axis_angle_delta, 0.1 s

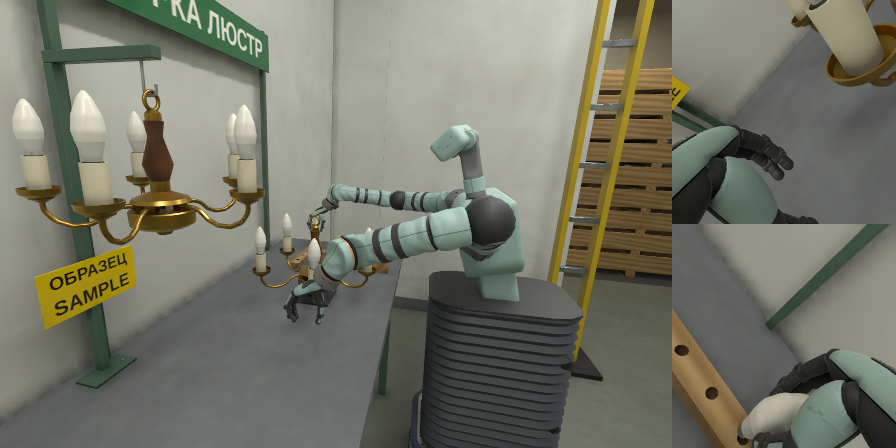R 729 -290 95, 0 0 -100, 98 18 0, 29, tips 13 17 104, 20 58 106, 6 59 106. L 498 482 86, 0 -1 -100, -100 0 0, 45, tips 12 -10 104, 20 -68 105, 6 -68 105. Base. Camera 248 1170 498, 25 -94 -24, -97 -26 2

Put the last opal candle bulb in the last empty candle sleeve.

right position: -1.8 2.9 1.3; rotation: 0.01 -0.07 1.00 6.5; gripper: 1.4; thumb: 0.1 1.1 -0.2; index: -0.1 -0.5 -0.1; middle: 0.0 -0.5 -0.1
left position: 0.0 0.0 0.0; gripper: 4.5; thumb: 0.0 -0.1 0.0; index: 0.0 0.0 0.0; middle: 0.0 0.0 0.0
base: 0.0 0.0 0.0
